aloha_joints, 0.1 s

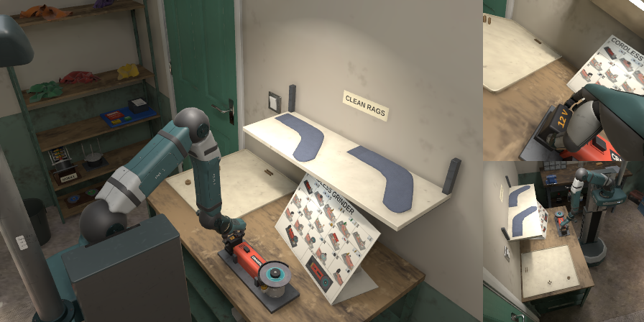R joints 77 57 123 -39 14, 183 -452 67, 16 -2 -99, 2 -100 3, 32, tips 16 14 124, 17 78 125, 6 45 63. Torso joints 826. Base. Camera -791 137 1139, 71 -46 -54, -56 -83 -2
[1.353, 1.000, 2.139, -0.684, 0.251, 0.34, 0.016, 0.014, 0.124, 0.017, 0.078, 0.125, 0.006, 0.045, 0.063, 0.826, 0.000, 0.000, 0.000]

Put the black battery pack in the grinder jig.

[1.352, 1.014, 2.132, -0.686, 0.249, 0.18, 0.018, 0.047, 0.115, 0.019, 0.046, 0.116, 0.006, 0.044, 0.063, 0.825, 0.000, 0.000, 0.000]
